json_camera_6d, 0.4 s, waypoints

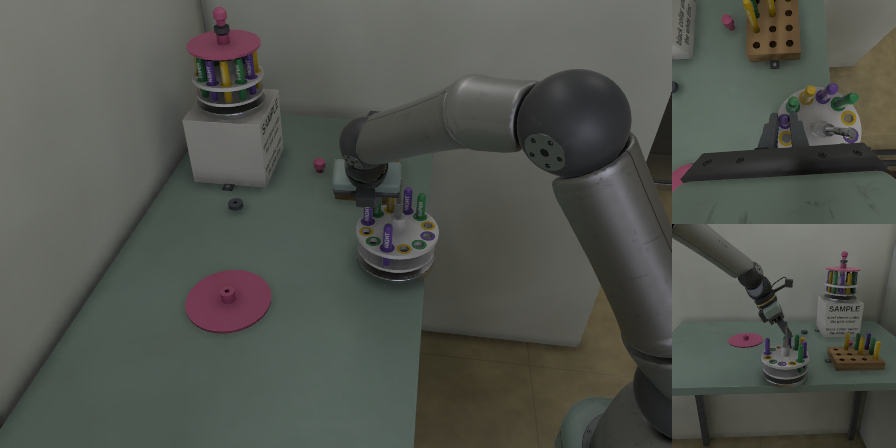R 59 -43 1082, 7 34 94, 99 6 -10, 15. Base. Camera 767, -2 -78 -62
{"arm": {"position": [0.059, -0.043, 1.082], "rotation": [0.091, -0.937, 0.337, 0.993, 0.061, -0.098], "gripper": 0.015}, "base": [0.000, 0.000, 0.000]}

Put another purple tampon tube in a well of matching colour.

{"arm": {"position": [0.059, -0.043, 1.082], "rotation": [0.091, -0.937, 0.338, 0.993, 0.061, -0.098], "gripper": 0.019}, "base": [0.000, 0.000, 0.000]}
